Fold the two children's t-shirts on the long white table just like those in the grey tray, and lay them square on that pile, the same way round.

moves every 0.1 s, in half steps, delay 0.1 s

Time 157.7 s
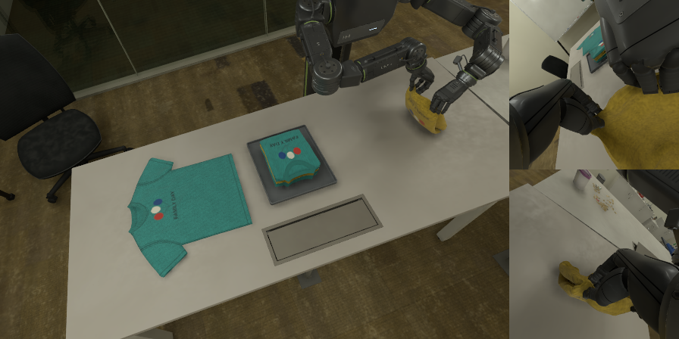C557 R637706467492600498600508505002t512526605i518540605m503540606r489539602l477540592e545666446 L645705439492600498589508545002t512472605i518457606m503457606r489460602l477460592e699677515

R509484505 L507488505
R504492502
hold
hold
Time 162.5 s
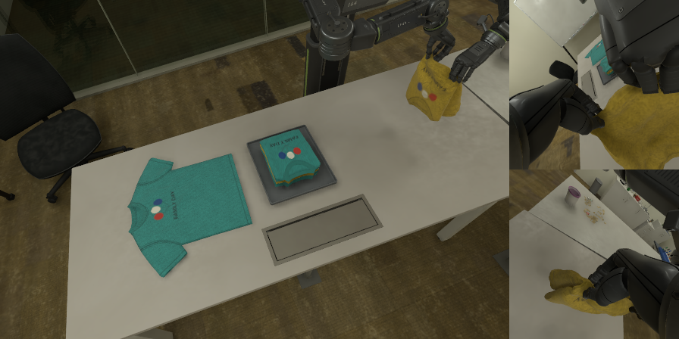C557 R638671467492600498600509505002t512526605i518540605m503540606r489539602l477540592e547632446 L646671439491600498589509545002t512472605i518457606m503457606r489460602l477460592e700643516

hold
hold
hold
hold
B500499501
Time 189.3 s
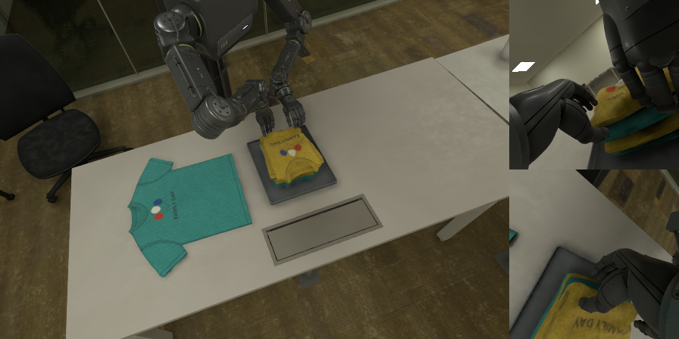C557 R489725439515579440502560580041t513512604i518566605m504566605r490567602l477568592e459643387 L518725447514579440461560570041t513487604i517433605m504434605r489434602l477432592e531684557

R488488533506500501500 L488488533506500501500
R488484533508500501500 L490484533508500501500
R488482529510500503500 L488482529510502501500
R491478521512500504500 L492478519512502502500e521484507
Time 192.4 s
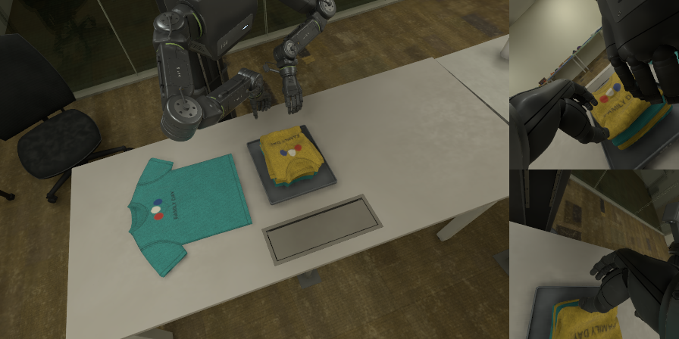C557 R485704447498597476530523592041t513512604i518566605m504566605r490567602l477568592e439634378 L514704450499597474482525595041t512487604i517434605m504434605r489434602l477432592e553667546

R508502451506528499500 L509500495502498500500
R508502455506528501500 L511498495502498500500
R508502455506530501500 L513498494502498500500
R508504455506530499500 L515498492502498500500
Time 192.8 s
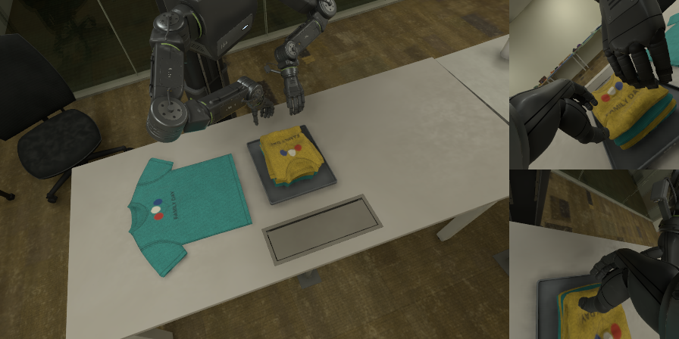C557 R487705439495598480545520587041t513512604i518566605m504566605r490567602l477568592e430633377 L516704449500597476481524595041t512487604i517434605m504434605r489434602l477432592e553666545

R506504456506528499500 L517500490504498501500
R505504458504528499500 L520500488504496499500
R505504458504528501500 L520500488504496499500e510488483
R505504460506528501500 L522498487504496499500
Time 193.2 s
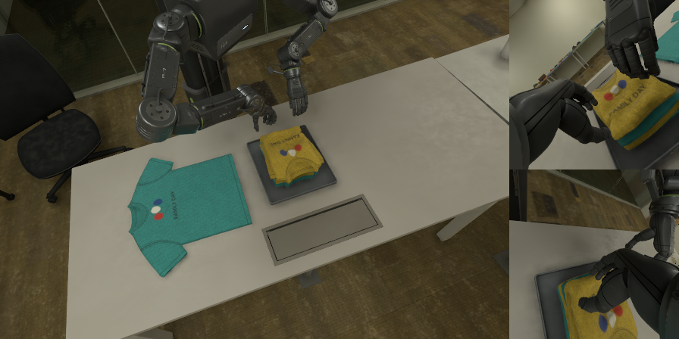C557 R488706431492599485558517580041t513512604i518566605m504566605r490567602l477568592e424632377 L519704447500597478479522595041t512487604i517434605m504434605r489434602l477432592e554665544

R503504462506530499500 L524500485504496499500
R503502464504532499500 L526500483506496499500
R503502464502534496500 L528500483506494499500
R501504464502536496500 L529500481506494499500
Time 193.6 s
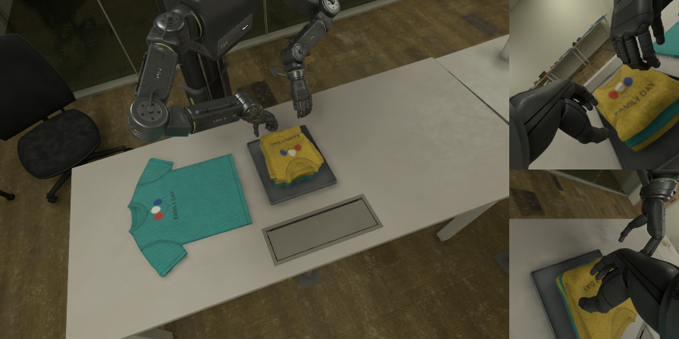C557 R489706425490599490571514569041t513512604i518566605m504566605r490567602l477568592e418632378 L523705444501598480477519595041t512487604i517434605m504434605r489434602l477432592e555664541

R500504466502538496500 L531502480506494501500
R498504466501538496500 L531502478506494499500
R498504466501540496500 L531504476508494499500
R496504465501540496500 L529504476508494499500
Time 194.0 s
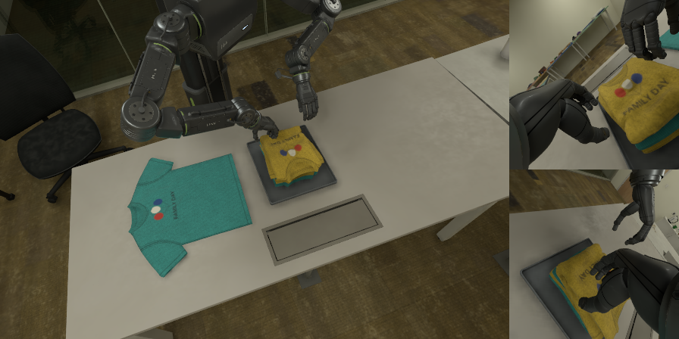C557 R489707419490599493584512553041t513512604i518566605m504566605r490567602l477568592e413632379 L528705441502599484474516595041t512487604i517434605m504434605r489434602l477432592e556662538

R496504465501540496500 L530502474508494499500
R496504465500540498500 L530504474508494499500
R496506467500540498500 L528504471508494499500
R496506467499540496500 L528504471506494503500
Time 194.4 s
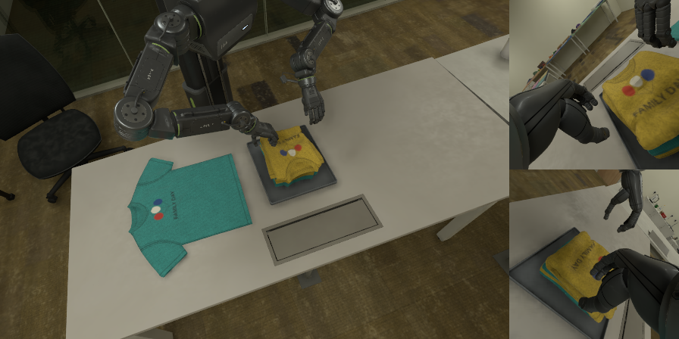C557 R489708413491599496594510533041t513512604i518566605m504566605r490567602l477568592e408633380 L533706437502599489471511595041t512487604i517434605m504434605r489434602l477432592e557661533

R496506469499540496500 L526506471503494506500
R494506471501540496500 L524508471503494508500e501492474
R493504473501540496500 L524512471501496510500e501492474
R493506475501538496500 L524514471501496510500
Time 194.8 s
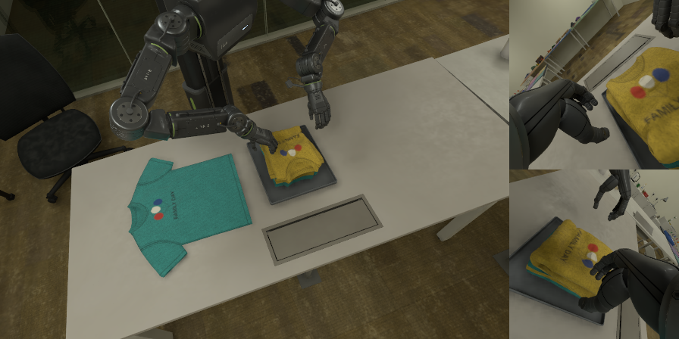C557 R488709408492600498599509511041t513512604i518566605m504566605r490567602l477568592e405633381 L537707432500600492468507594041t512487604i517434605m504434605r489434602l477432592e557660528

R495506475501540496500e494498501 L524516473501496510500
R495506477501540496500e496500501 L521516475501496510500
R497506479499540496500 L521518475501496510500
R496508483501540496500 L519518476499496510500
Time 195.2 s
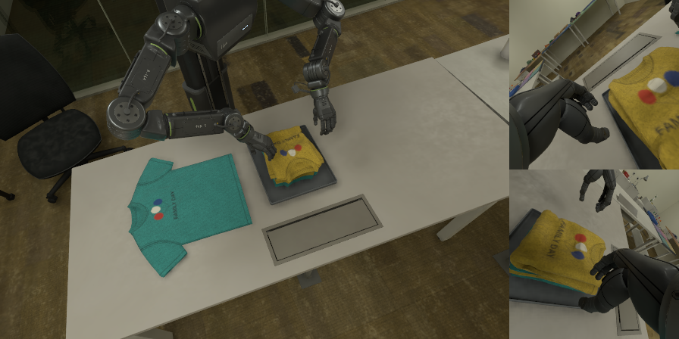C557 R487710403494600501599506489041t513512604i518566605m504566605r490567602l477568592e403634382 L541710427494600493465504594041t512487604i517434605m504434605r489434602l477432592e557660524

R496506487501542496500 L517518478499496508500
R496508487503546494500 L515518480499498508500
R496508487503548492500 L512518481501498508500
R496510487505550491500 L512516481501498506500
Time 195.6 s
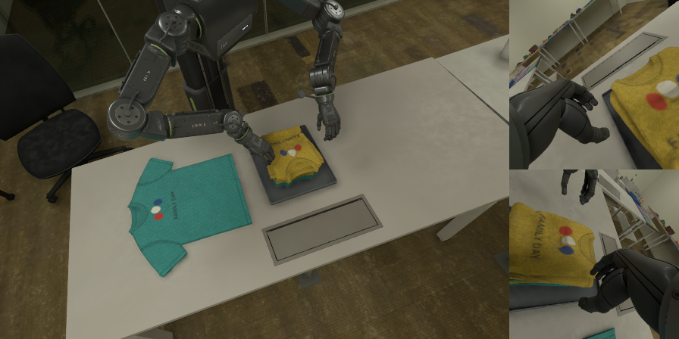C557 R487712400496600503594505466041t513512604i518566605m504566605r490567602l477568592e402635382 L544713423489599493463502593041t512487604i517434605m504434605r489434602l477432592e556660521

R495510489505550491500 L512514483499498506500
R495510489505550491500 L510514485499498506500
R495510491505550491500 L508514487499498506500
R495512491505550491500 L505512489
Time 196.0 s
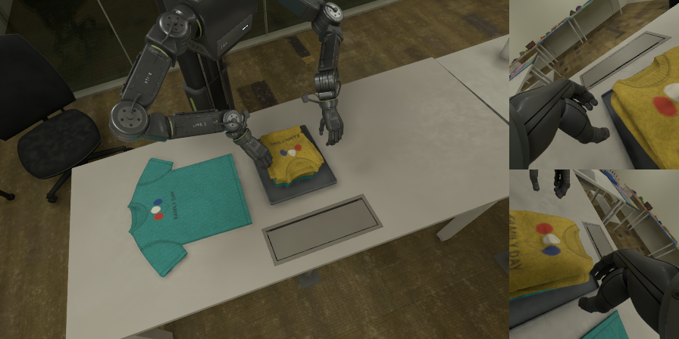C557 R486714398502600506581502441041t513512604i518566605m504566605r490567602l477568592e403638382 L546716419485599494462500593041t512487604i517434605m504434605r489434602l477432592e554661518

R495514493505550493500 L505510491499498504500
R497514492505550493500 L505508491
R497514494505550491500 L505508493499498504500
R497514496505550491500 L505506495
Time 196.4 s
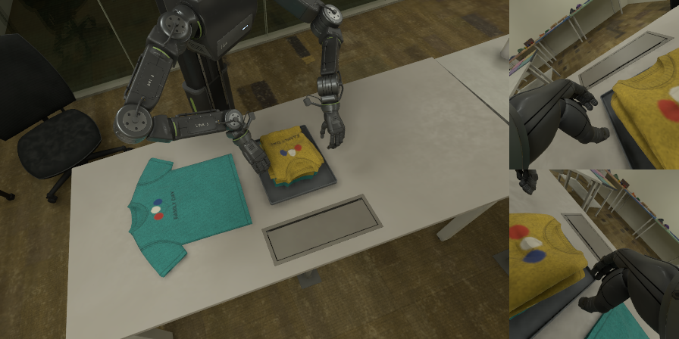C557 R486716396509599508561501421041t513512604i518566605m504566605r490567602l477568592e404641383 L547718417483598493462499592041t512487604i517434605m504434605r489434602l477432592e553661516

R496514498505550491500e524522499 L503506494502498502500
R496514499505550491500 L502506496
R496514499503546492500 L501506496500500502500
R498516500503534494500 L500510498
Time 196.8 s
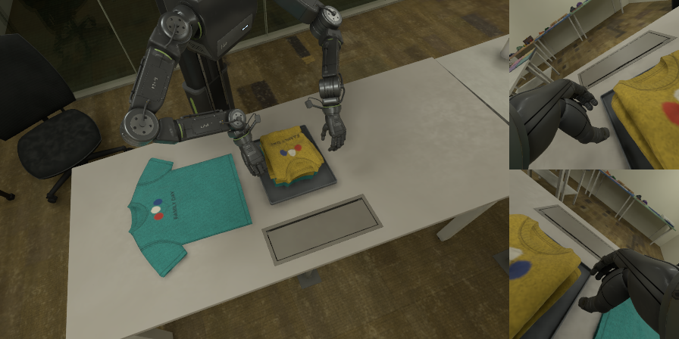C557 R486719395517598508537501407041t513512604i518566605m504566605r490567602l477568592e407645383 L547719416481598494461498592041t512487604i517434605m504434605r489434602l477432592e553662514

R498518502 L500516500
R499528504 L500528502
R499538504 L498540502
R501546504 L498550502
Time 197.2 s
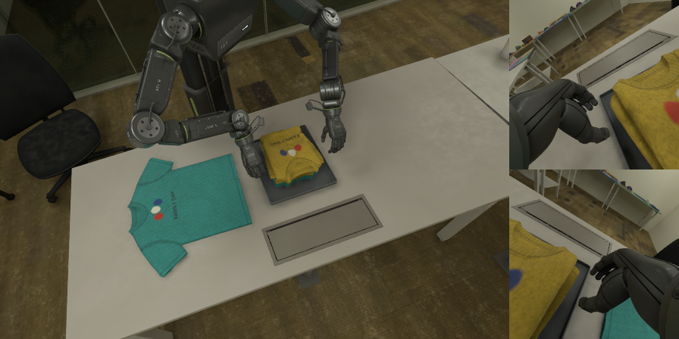C557 R486722395520598507523502403041t513512604i518566605m504566605r490567602l477568592e410648383 L548722415481598493461498592041t512487604i517434605m504434605r489434602l477432592e552663514

R501548504 L498552502
R502540502 L498544502
R500530502 L498532504
R500516502 L498518502
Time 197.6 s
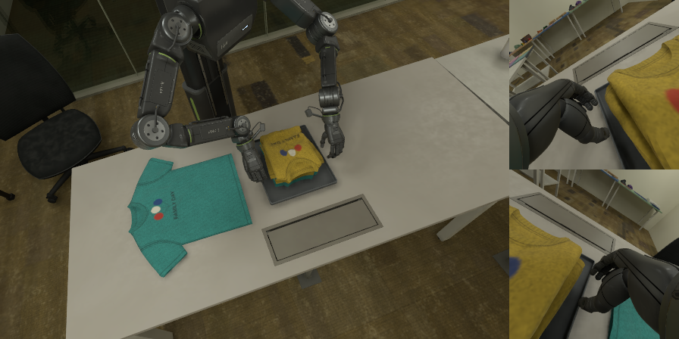C557 R486729395520598507523502403041t513512604i518566605m504566605r490567602l477568592e412652385 L547730415480598494461498592041t512487604i517434605m504434605r489434602l477432592e549666512

hold
hold
hold
hold
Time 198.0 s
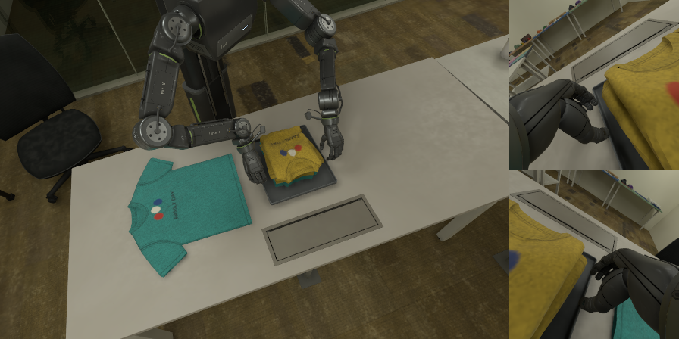C557 R486732395520598507523502403041t513512604i518566605m504566605r490567602l477568592e412653385 L547732415481598493461498592041t512487604i517434605m504434605r489434602l477432592e548667512

hold
R501498504 L498498504
R505498505 L494498501
R507498505 L492498501
R509498505 L490498501
R511498505 L488496500
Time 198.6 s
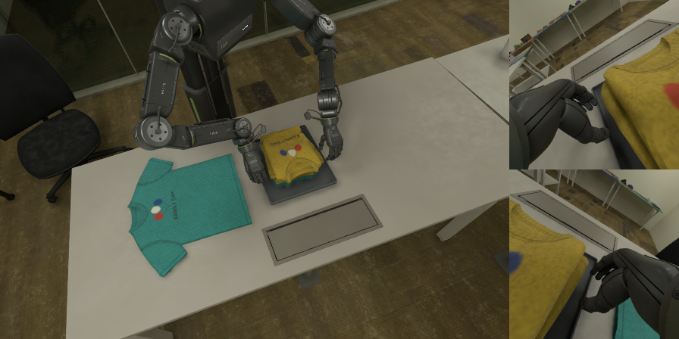C557 R487732396520598507523502403041t513512604i518566605m504566605r490567602l477568592e413653385 L546732415481598493461498592041t512487604i517434605m504434605r489434602l477432592e548667512

R513496506 L486496500
R513496506 L486494498
R513496508 L486494498
R513496508 L486492498e501494492
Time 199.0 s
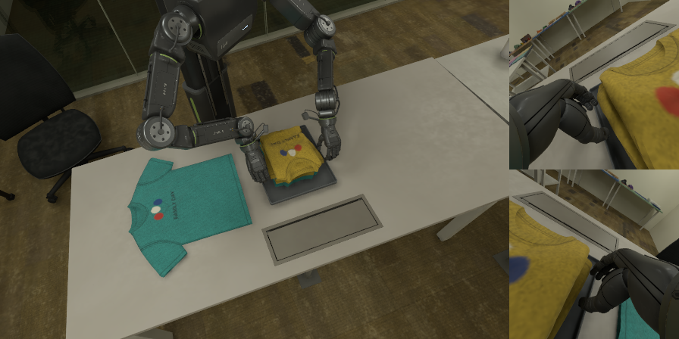C557 R489731396520598507523502403041t513512604i518566605m504566605r490567602l477568592e414654385 L544732414481598494461498592041t512487604i517434605m504434605r489434602l477432592e547668511

R513494508 L486492498
R513492506 L486492498500498500500
R513492506 L486492498
R513492506 L486490498
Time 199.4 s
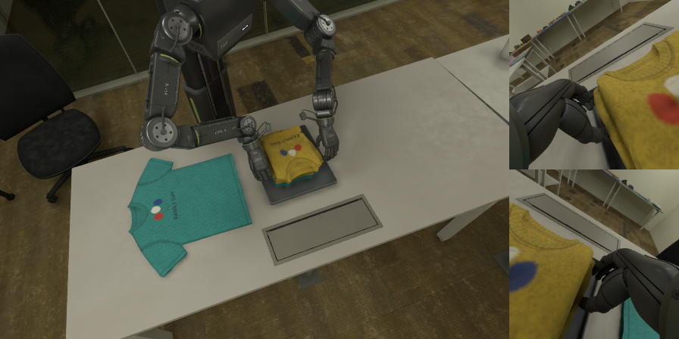C557 R491731397520598507523502403041t513512604i518566605m504566605r490567602l477568592e416655385 L542731414481598493461498592041t512487604i517434605m504434605r489434602l477432592e547667511

R513492508 L488490498
R513490508e517498496 L488488498
R511490507 L488488498
R509490505 L490488499
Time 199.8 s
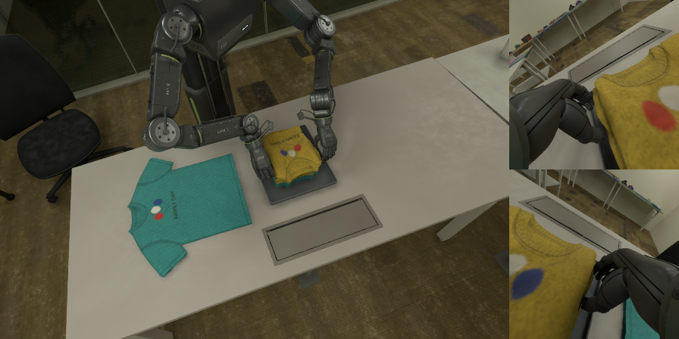C557 R493729398520598507523502403041t513512604i518566605m504566605r490567602l477568592e418655385 L540730413481598493460498592041t512487604i517434605m504434605r489434602l477432592e547667510

R507490505 L492490501
R505492505 L492492501
R505494505 L494492501
hold
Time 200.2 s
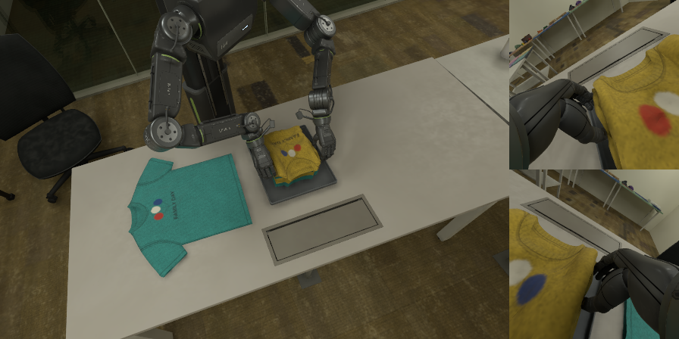C557 R495728398520598507523502403041t513512604i518566605m504566605r490567602l477568592e419655385 L539728413481598493460498592041t512487604i517434605m504434605r489434602l477432592e547667510

R502496502
hold
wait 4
R492496501 L505496505
R486492498 L511494507
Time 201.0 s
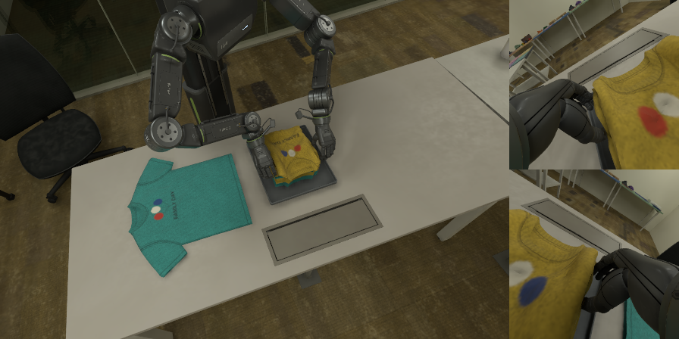C557 R495728398520598507523502403041t513512604i518566605m504566605r490567602l477568592e420655385 L539728413481598493460498592041t512487604i517434605m504434605r489434602l477432592e547667510

R478484495 L517488508
R474476495 L521482509
R470460494 L523470511
R469444492500498502500 L525458511
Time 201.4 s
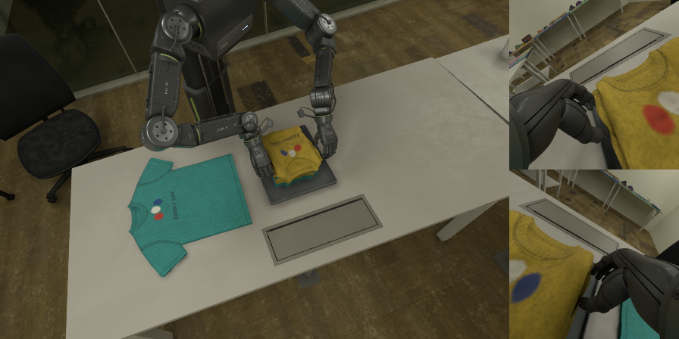C557 R492726397520598507523502403041t513512604i518566605m504566605r490567602l477568592e417653384 L541726413481598493460498592041t512487604i517434605m504434605r489434602l477432592e548666511

R469434492496492503500 L519444508502500498500
R469430490493484507500 L513434506502498496500
R469430488491478511500 L505430505503496490500
R470430484488474515500 L499430504506494487500e517468492
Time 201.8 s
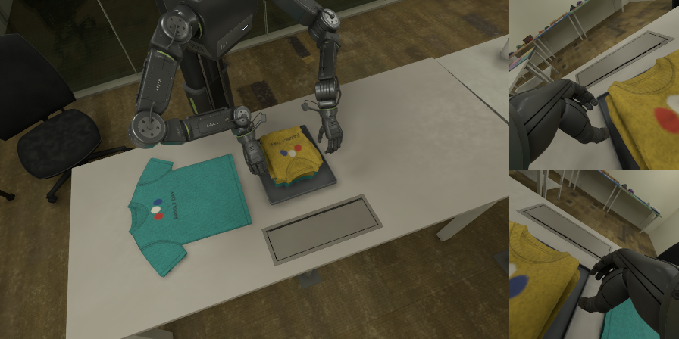C557 R487717395518598506526501404041t513512604i518566605m504566605r490567602l477568592e410647383 L545719414482598494460498592041t512487604i517434605m504434605r489434602l477432592e552662513

R472436482488472515500 L498434502506494483500e514466486
R476442481488472515500 L496440501506494483500
R482454482488474513500 L494448499506494485500
R486462482489476511500 L494456501506494487500
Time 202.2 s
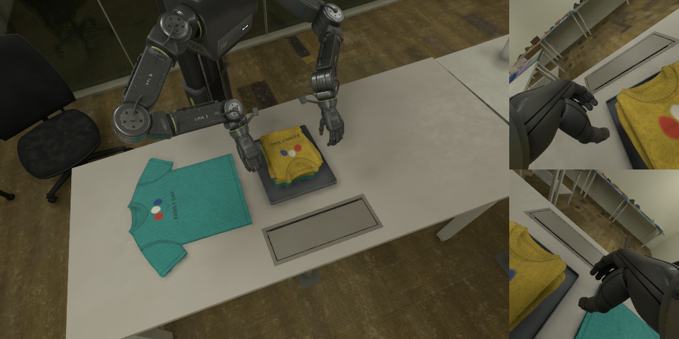C557 R482706392510599502541497409041t513512604i518566605m504566605r490567602l477568592e403639383 L545708415490599497457499590041t512487604i517434605m504434605r489434602l477432592e554657511

R490474487491480509500 L492464501504494488500
R493480489493484507500 L494474501503496490500
R495488491495488505500 L494480501503498492500
R497492494495492505500 L496486501503498494500
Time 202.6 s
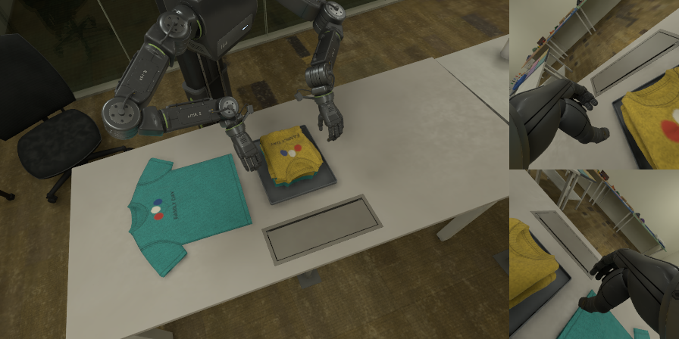C557 R480701389505600497552495414041t513512604i518566605m504566605r490567602l477568592e399635383 L544702414497600499454499589041t512487604i517434605m504434605r489434602l477432592e554655509

hold
R500496500 L498494502
hold
hold
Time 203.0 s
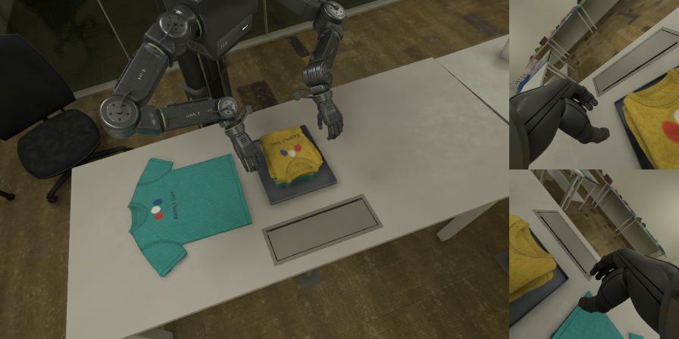C557 R480700388503600495555495416041t513512604i518566605m504566605r490567602l477568592e398634383 L543700414499600500453499588041t512487604i517434605m504434605r489434602l477432592e554654508

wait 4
R499498504
hold
hold
B499498497
B498491488
B495481474
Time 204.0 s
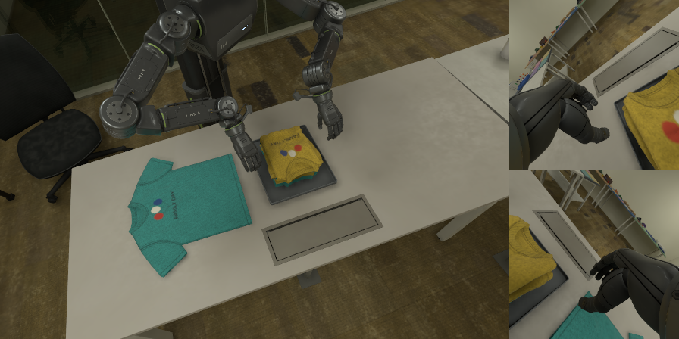C557 R480700388502600495554495416041t513512604i518566605m504566605r490567602l477568592e398634383 L543700414499600500453499588041t512487604i517434605m504434605r489434602l477432592e554654507

B493471461
B490462449
R492502497 B487455440
B485450433
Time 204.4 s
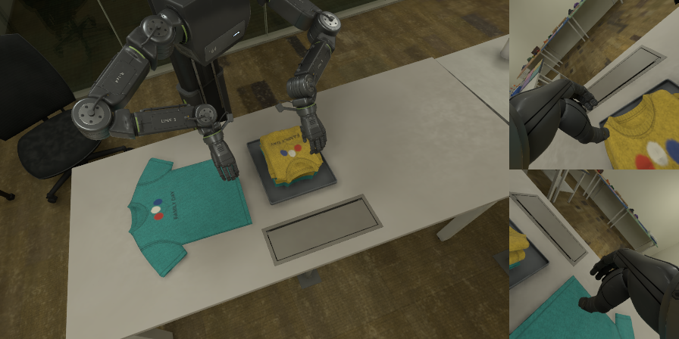C557 R458700378502600495545495411041t513512604i518566605m504566605r490567602l477568592e375634382 L523700397499600500463499593041t512487604i517434605m504434605r489434602l477432592e544654488

B484447428
B484446425
B483446425
B484448428
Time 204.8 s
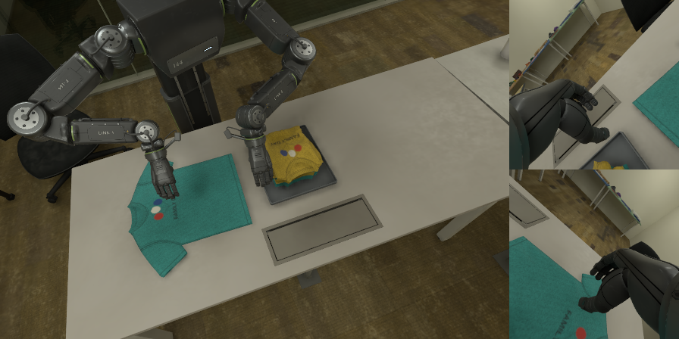C557 R410700365501600495525495403041t513512604i518566605m504566605r490567602l477568592e331634387 L478700369500600501484499599041t512487604i517434605m504434605r489434602l477432592e519654455

B486452434
B488457442
B490464452
B492473463
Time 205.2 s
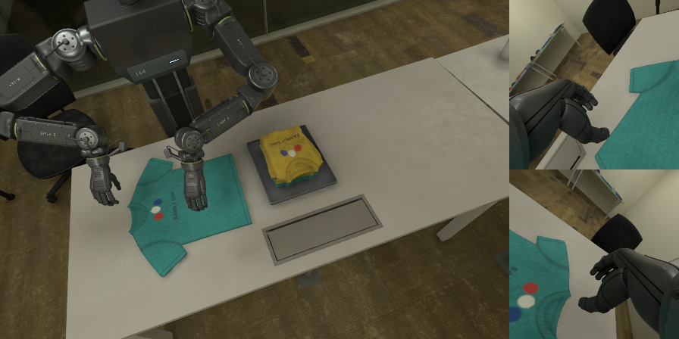C557 R364700362500600495505495400041t513512604i518566605m504566605r490567602l477568592e291634399 L431700353500600501504499600041t512487604i517434605m504434605r489434602l477432592e489654429

B495483476
B498493490
hold
hold
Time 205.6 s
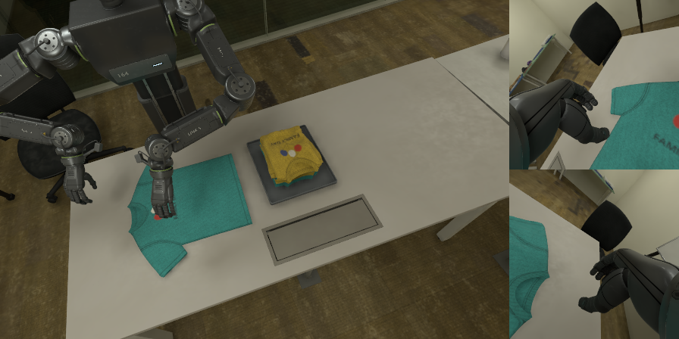C557 R346700364500600495497495400041t513512604i518566605m504566605r490567602l477568592e277634406 L412700350500600501512499599041t512487604i517434605m504434605r489434602l477432592e476654421

hold
hold
hold
hold
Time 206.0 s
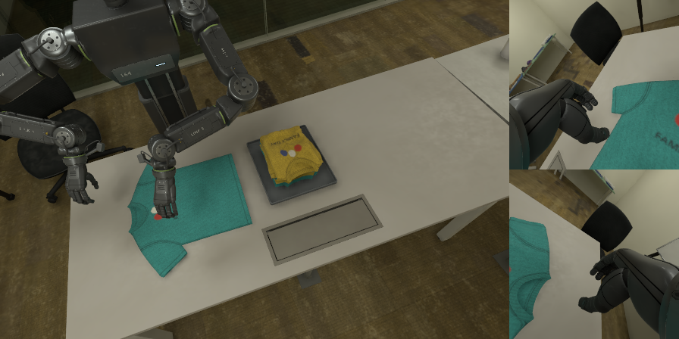C557 R347700364499600495497495400041t513512604i518566605m504566605r490567602l477568592e277634407 L414700350500600501512499599041t512487604i517434605m504434605r489434602l477432592e476654420

hold
hold
R502502502 L502502502
R500512502e500514500 L500512502e498514500
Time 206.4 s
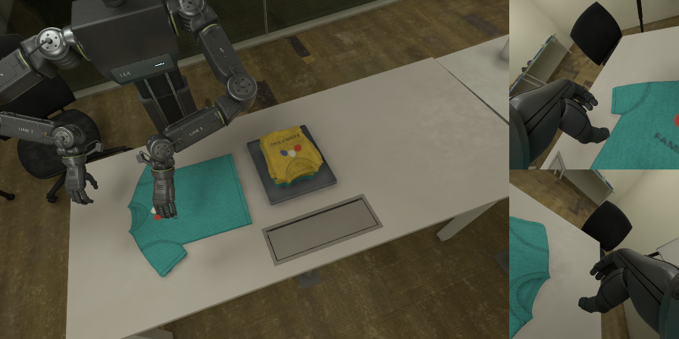C557 R347700364499600495497495400041t513512604i518566605m504566605r490567602l477568592e277634407 L414700350500600501512499599041t512487604i517434605m504434605r489434602l477432592e476654420

R500530502e500532500 L499530504e498530500
R500548502e502546498 L500548502e498546500
R502560502e502556496 L502560502e498556502
R502558502e502556496 L502560502e498558500
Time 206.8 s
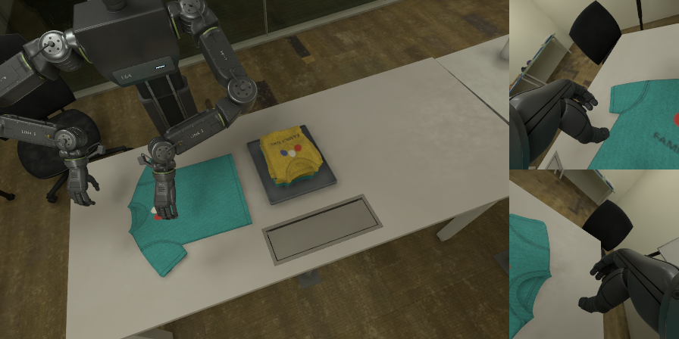C557 R346705364499600495497495400041t513512604i518566605m504566605r490567602l477568592e277638407 L413704350500600501512499599041t512487604i517434605m504434605r489434602l477432592e476658421

R501560504e502560498 L502560502e498560500
R501558504e502560498 L502558502e498560500
R502556502e500558498 L502556502e498558500
R502552502e500556498 L502552502e498554500
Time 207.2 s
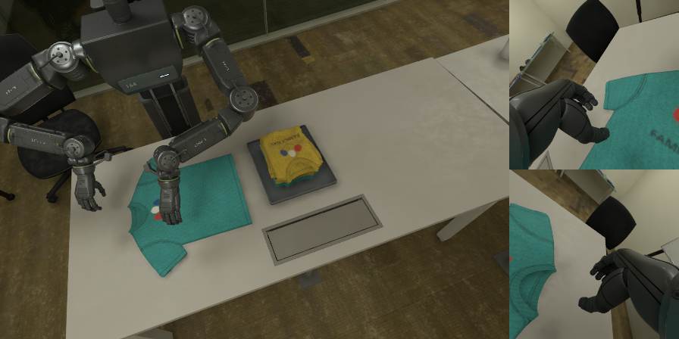C557 R346715364499600495497495400041t513512604i518566605m504566605r490567602l477568592e277647406 L413715350500600501512499599041t512487604i517434605m504434605r489434602l477432592e475667421

R502542502e500550500 L502542502e500548498
R502526502e498538502 L502526502e501536496
hold
hold
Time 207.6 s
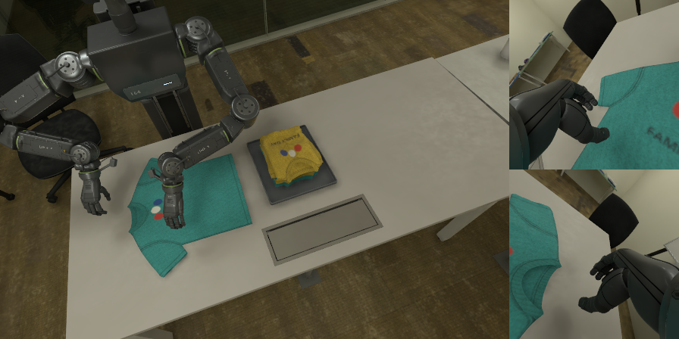C557 R347722364499600495497495400041t513512604i518566605m504566605r490567602l477568592e277655407 L414722350500600501512499599041t512487604i517434605m504434605r489434602l477432592e476675421

L499500504
hold
hold
hold
R509500495500498500500 L510500501500498500500
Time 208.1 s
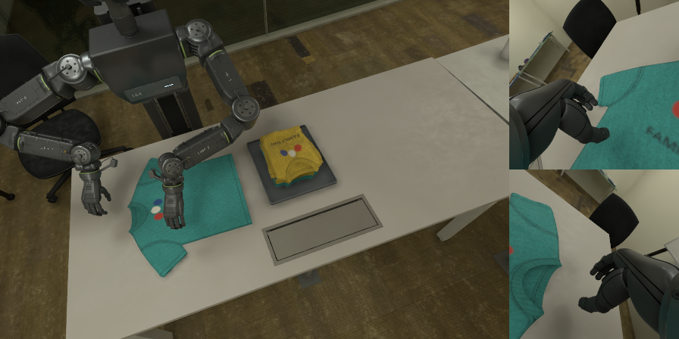C557 R347723364499600495497495400041t513512604i518566605m504566605r490567602l477568592e277657407 L413723350500600501512499599041t512487604i517434605m504434605r489434602l477432592e476676420

R518500486500496500500 L518500502
R527500475500494500500 L530500502500496500500
R537500466500492500500 L538500503500494500500
R546500457502488500500 L548500502500490500500
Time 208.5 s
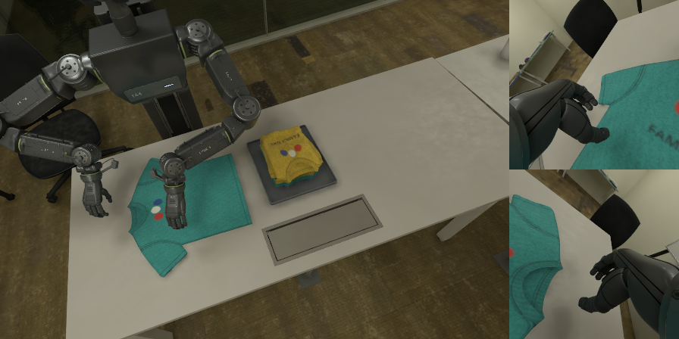C557 R349723362499600495499495400041t513512604i518566605m504566605r490567602l477568592e278658405 L415723350500600501511499599041t512487604i517434605m504434605r489434602l477432592e477676421

R557500449502484500500 L558502503500488500500
R569500436502482500500 L570504503500486500500
R580502426502478500500 L582506504498484500500
R592504415502476500500e573520435 L592508504498482500500e544494532
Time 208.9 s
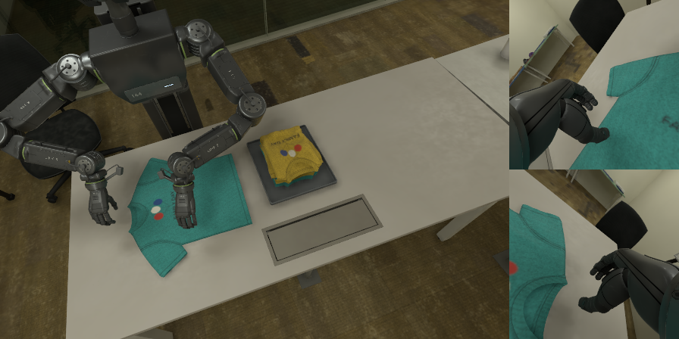C557 R357723354499600496507496400041t513512604i518566605m504566605r490567602l477568592e284661398 L424723350500600501505499600041t512487604i517434605m504434605r489434602l477432592e482677424

R596508410502472500500e583516432 L600510505498480500500
R601510406502470500500 L602514505500480500500
R603512406502470500500 L604518507500478500500
R603514408502470500500 L602522509500478500500
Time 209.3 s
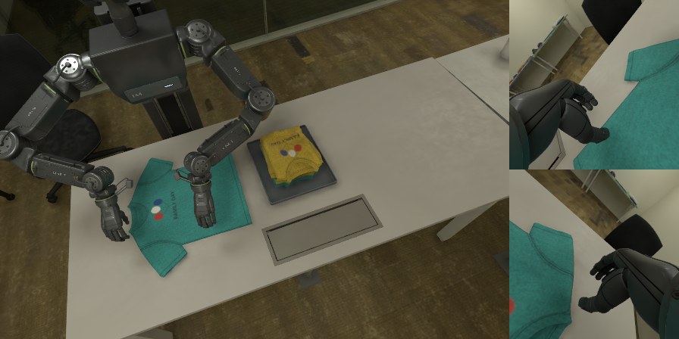C557 R372725340499600498521499402041t513512604i518566605m504566605r490567602l477568592e297664388 L439725350500600500494500600041t512487604i517434605m504434605r489434602l477432592e489676430

R598518414502470498500 L595524510500478498500
R589524421500472498500 L586530509500480498500
R578530429500474498500 L576536508500484498500
R566538442498478500500e590514475 L563544508500488500500e513506522
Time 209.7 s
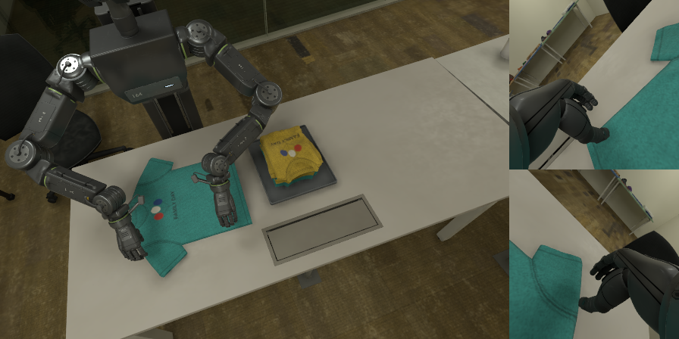C557 R388728325499600501537501407041t513512604i518566605m504566605r490567602l477568592e313667380 L455729351500600500482500598041t512487604i517434605m504434605r489434602l477432592e495677436

R554546453498482500500 L555548509500490500500
R543548463498484500500 L543544508500492500500
R534546472498488500500 L533538506500492500500
R525538479498490500500 L524530505498494500500
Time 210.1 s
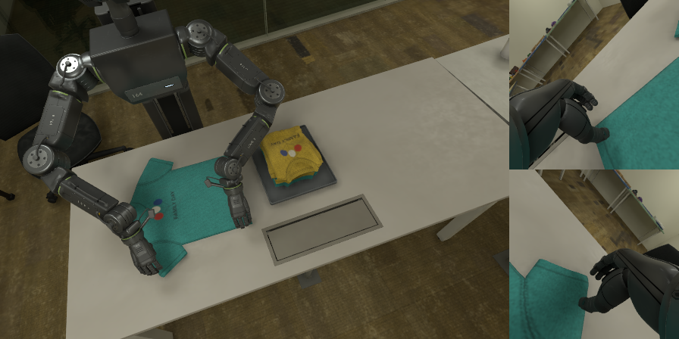C557 R398735316499600501548501412041t513512604i518566605m504566605r490567602l477568592e326669376 L465736352500600500476499597041t512487604i517434605m504434605r489434602l477432592e496678440

R518530484 L518524504
R511518491498496500500 L512516504
L505508505500498500500
hold
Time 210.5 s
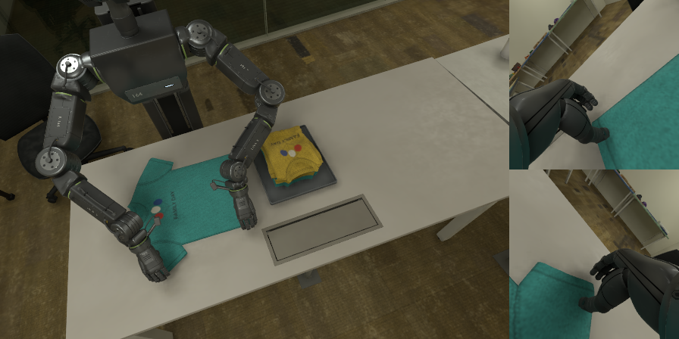C557 R402740313499600500552501414041t513512604i518566605m504566605r490567602l477568592e333672376 L468741353500600500473500596041t512487604i517434605m504434605r489434602l477432592e496680441

L500498502
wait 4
R498500502 L498498502
hold
hold
hold
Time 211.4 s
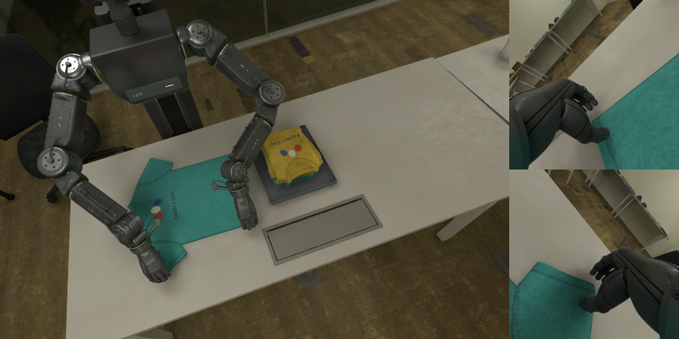C557 R402741313499600500552500415041t513512604i518566605m504566605r490567602l477568592e333672376 L468741353500600500473500596041t512487604i517434605m504434605r489434602l477432592e496680442

hold
R498504504 L500504502
R498510504 L500510502
R498514504 L500514502
R499516504 L498516500
R499514504 L498514502
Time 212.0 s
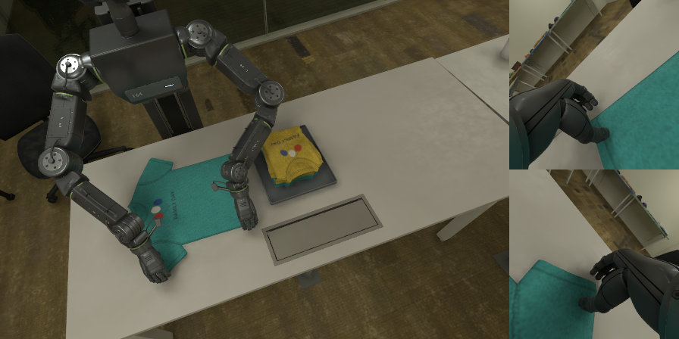C557 R402743313500600500552500415041t513512604i518566605m504566605r490567602l477568592e334673377 L468743353500600500473500596041t512487604i517434605m504434605r489434602l477432592e496680441

R500512502 L500512502
R500508502 L500510502
R500506502 L500508502
L500508502
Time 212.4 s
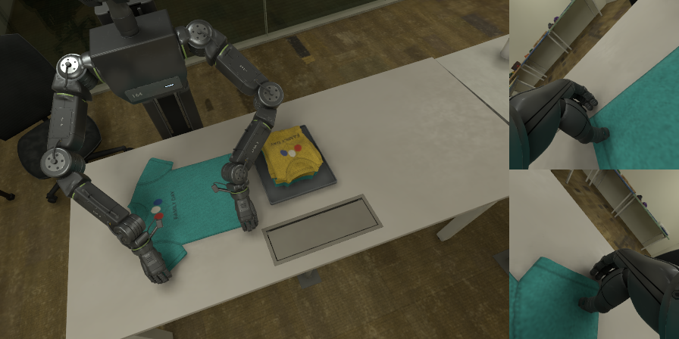C557 R402745313499600500552500415041t513512604i518566605m504566605r490567602l477568592e334674377 L468745353500600500473500596041t513487604i517434605m504434605r489434602l477432592e495681441

R500504502
L500506502
L500504502
hold
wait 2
